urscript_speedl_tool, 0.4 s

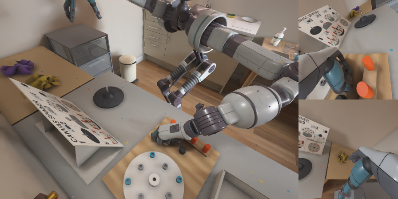R -330 245 831, 0 100 0, -88 0 -48, 119, tips 21 -14 152, 30 130 154, 6 130 155. L 110 598 298, -1 100 1, 100 1 -5, 18, tips 24 -31 133, 26 -85 134, 9 -55 83. Camera 1405, 4 72 69, 100 -6 0

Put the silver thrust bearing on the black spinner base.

speedl(in_tool([0.000, 0.000, 0.000, 0.00, 0.00, 0.00]), a=5) # right
rq_move(0) # right
set_thumb([0.000, 0.000, 0.000]) # right
set_index([0.000, 0.000, 0.000]) # right
set_middle([0.000, 0.000, 0.000]) # right
speedl(in_tool([0.002, -0.002, -0.108, 0.00, 0.00, 0.00]), a=5) # left
rq_move(247) # left
set_thumb([0.002, -0.008, -0.003]) # left
set_index([0.000, 0.009, -0.002]) # left
set_middle([0.000, -0.003, -0.007]) # left
